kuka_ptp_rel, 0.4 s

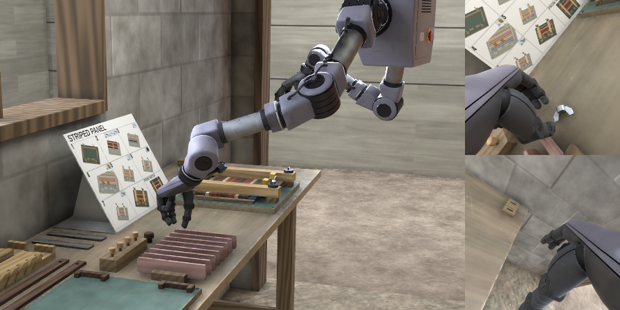R joints 6 20 122 17 -90 10, 481 -339 237, 0 0 -100, 100 0 0, 96, tips 15 -12 123, 26 105 124, 5 106 125, -16 106 122, -40 102 103. L joints -5 56 66 90 -44 -51, 383 643 52, 0 0 -100, -97 24 0, 30, tips 15 -24 124, 22 -69 125, 5 -70 125, -11 -40 66, -27 -37 60. Torso joints 582. Base. Camera -566 2162 597, 45 -87 -20, -89 -46 1

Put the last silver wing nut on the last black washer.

R: PTP_REL {A1 0.13, A2 -0.20, A3 -0.09, A4 -0.13, A5 -0.03, A6 -0.11}
L: PTP_REL {A1 -1.84, A2 -2.31, A3 1.27, A4 -2.89, A5 2.49, A6 2.20}
L: GRIP(30.7)
